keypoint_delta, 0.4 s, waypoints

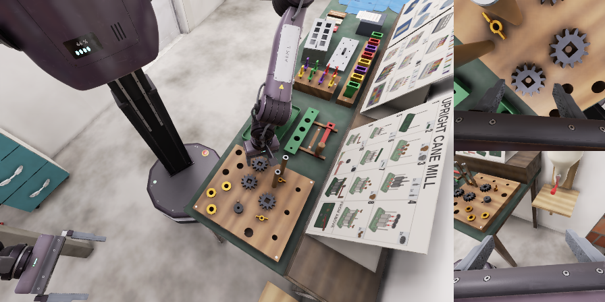R -371 553 26, 82 57 -4, -5 0 -100, 110. L 58 723 381, 0 100 0, -98 0 -22, 73. Base. Camera 766, -8 86 51, 100 9 0

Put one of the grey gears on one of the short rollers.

R500500500 L502530501500500497500501497 B500500500
